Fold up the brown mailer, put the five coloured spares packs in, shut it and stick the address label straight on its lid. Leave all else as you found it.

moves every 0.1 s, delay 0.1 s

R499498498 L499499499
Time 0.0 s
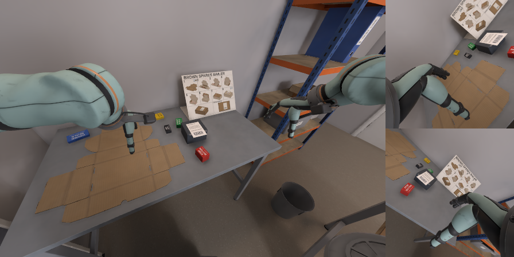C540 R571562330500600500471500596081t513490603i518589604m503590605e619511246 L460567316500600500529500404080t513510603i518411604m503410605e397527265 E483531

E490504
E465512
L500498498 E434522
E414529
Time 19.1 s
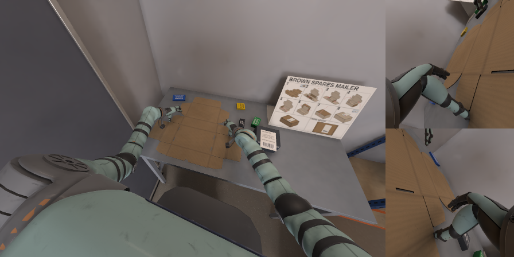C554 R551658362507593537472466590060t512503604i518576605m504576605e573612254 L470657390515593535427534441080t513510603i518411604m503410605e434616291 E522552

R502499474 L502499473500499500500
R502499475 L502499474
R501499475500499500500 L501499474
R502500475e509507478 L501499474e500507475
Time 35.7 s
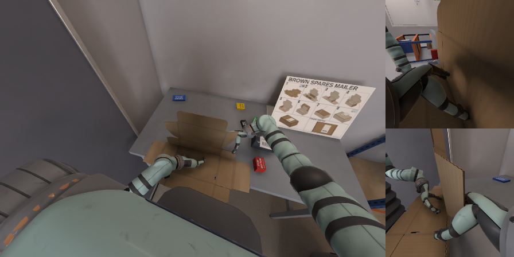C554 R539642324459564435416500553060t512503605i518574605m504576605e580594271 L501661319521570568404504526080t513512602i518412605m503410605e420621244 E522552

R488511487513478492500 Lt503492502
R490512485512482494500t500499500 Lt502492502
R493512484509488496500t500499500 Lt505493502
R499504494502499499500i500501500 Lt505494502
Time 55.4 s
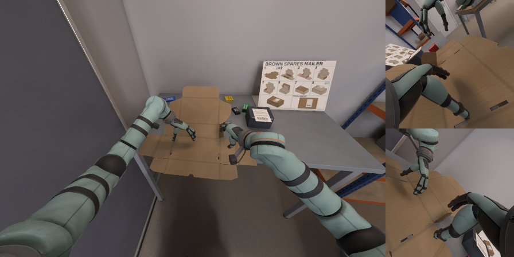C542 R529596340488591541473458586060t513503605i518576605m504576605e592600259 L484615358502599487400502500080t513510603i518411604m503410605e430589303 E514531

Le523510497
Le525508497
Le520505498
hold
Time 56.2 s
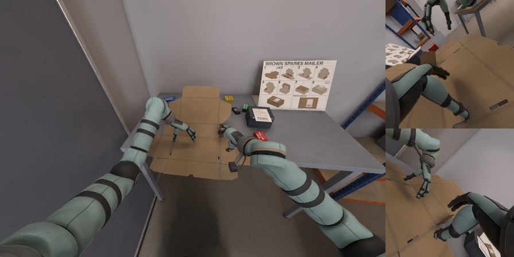C542 R526598334482586548471449581060t513503605i518576605m504576605e592603255 L484617358502599486400502500080t513510603i518411604m503410605e441595300 E514531

R472515452520489510500 L500510497
R472517455520489509500 L500511498
R472521460518490509500 L500510499
R475530474512493506500 L499507498
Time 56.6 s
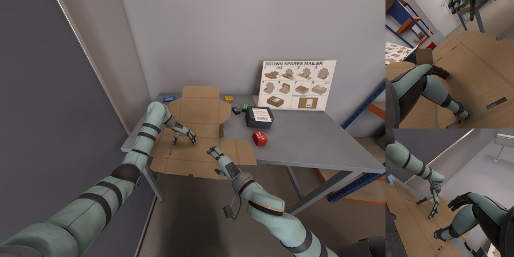C542 R513604316463565566469424557060t513503605i518576605m504576605e590619232 L484621358503599487400503500080t513510603i518411604m504411605e441597300 E514531

R480537490506496503500 L499506499499500501500
R485533505
R489523515 L500505499
R493508519 Lm500501502
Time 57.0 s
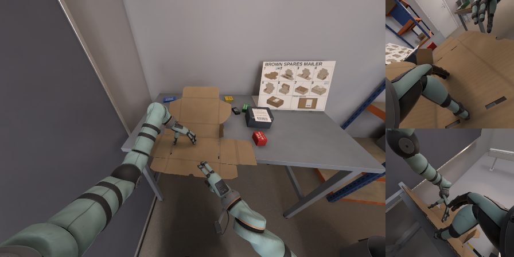C542 R505618314457558569469418549060t513503605i518576605m504576605e581626220 L484622359504599487400504500080t513511603i518411604m504410604e442598300 E514531

R497494519499500499500
R499482514496500498500
R500473510494500497500e516485535
R500472513493500495500t498504500
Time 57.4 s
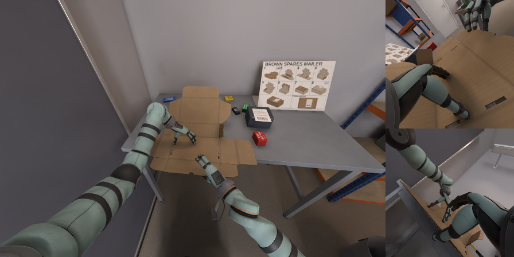C542 R504615321458561567468421552065t515498604i518576605m504576605e580625228 L484621359504599487400504500080t513511603i518411604m503410605e441598300 E514531

R500474518492500495500t497507500
R501478524491500494500 L499506499499500502500
R500482527490500493500t497508501 Lt501500500
R500488529489499492500
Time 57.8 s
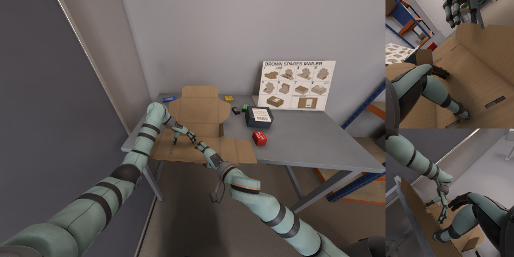C542 R504606329463573558462431562063t514500604i518576605m504576605e585615246 L484621359504599487400504499080t513511603i518411604m503409605e441598300 E514531

R501494530488499492500t497508501 Lm501502502
R502500531487500492500t497509500
R502506529488500492500t496508500
R502509525491500494500t497507500
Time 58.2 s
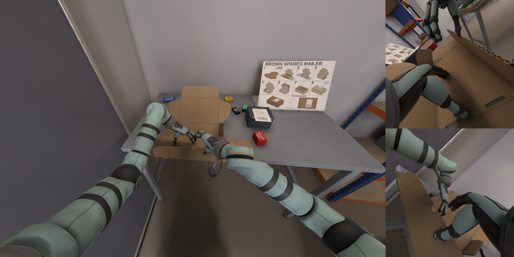C542 R505605341473586543454449573061t513503604i518576605m504576605e585602263 L484621359504599487400504499080t513511603i518411604m503409605e441598300 E514531

R503508517494500496500 Lm501503501
R510498495502500501500
R518489475509500505500t496506500
R528489467512500507500 Lt499500500
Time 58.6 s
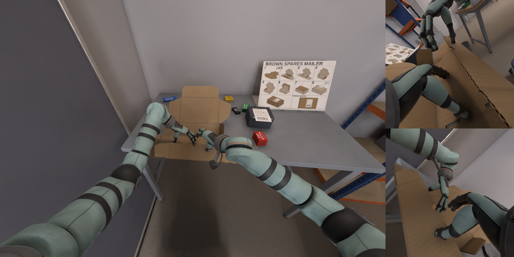C542 R508606343474588540454452574057t513507605i518576605m504576605e586597266 L484621359505599487400505499080t514511603i518411604m504409605e442598299 E514531

R534494468511500507500t497501500 Lm501504501
R536500470509500506500t498499500 Lt499500500m501504501
R534504474507501504500t499498500
R526506485499505500500t499497500e517502476
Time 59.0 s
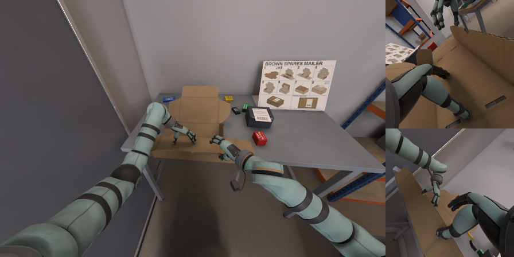C542 R522604330467578553459437566056t511508605i518576605m504576605e598605249 L484621359504599487400504499080t513511603i518411604m503410605e441598300 E514531

R518508495491509496500t501497500e506497497
R515509500488510493500t502497500 Lt499499500m501504502
R514508502487510493500
R513503509489508495500t501498500
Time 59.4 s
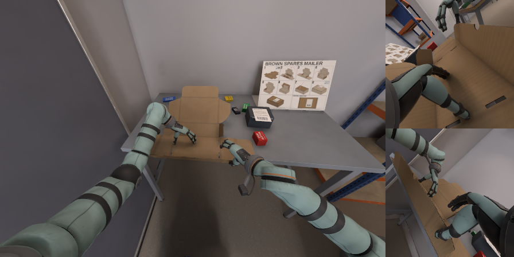C542 R530608328478586547465449578059t512505605i518576605m504576605e603605244 L484621359504599487400504499080t513511603i518411604m503410605e441598300 E514531

R509498518492504496500
R502495524495501497500t500499500
R495493526497499498500
R487493524498497499500
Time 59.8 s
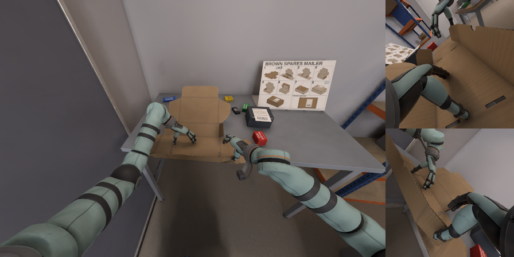C542 R533608336485591538467459585062t513501605i518576605m504576605e601600252 L484621359504599487400504499080t513511603i518411604m503410605e441598300 E514531

R481494521499497499500t500502500 Lt499498500m501505501
R476496517499500499500t501503500
R473499512498502499500 Lt499497500
R471503505498506500500t502503500 Lt500496501m501505502
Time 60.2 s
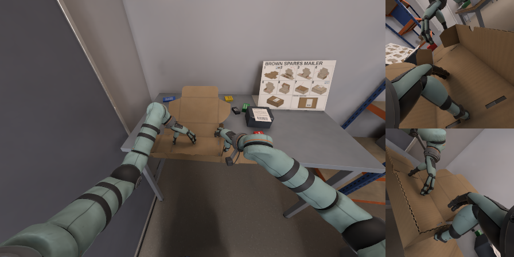C542 R524606345486593535464463586062t511502604i518576605m504576605e594596262 L484621359504599487400504499080t513511603i518411604m503410605e441598300 E514531

R471506498499510500500t502503500 Lt500495501
R475508491499512499500 Lt500494501m501506502
R480506488499511499500t502502500
R492491493499505500500 Lt500493501m501507502
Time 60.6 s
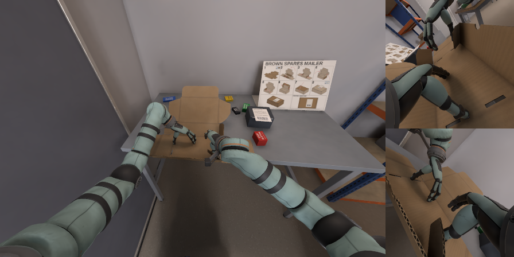C542 R513609343491594534476465591059t512504604i518576605m504576605e581600266 L484621359504599487400504499080t513510603i518411604m504409605e441598300 E514531

R503475501500499500500t502500500
R508468504501496500500 Lt500495501m501508502
R508468504501496501500t501499500e510482510 Lt499496501
R504480503t500498500 Lt499497500m501508502
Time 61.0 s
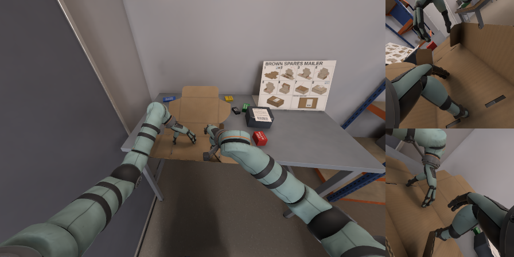C542 R514599343491594534475465590058t513505604i518576605m504576605e578598268 L484621359504599487400504499080t513508603i518411604m504409605e441598300 E514531

R502492501500499500500t499498500 Lm501508502
Lm501508502
hold
Lm501509502
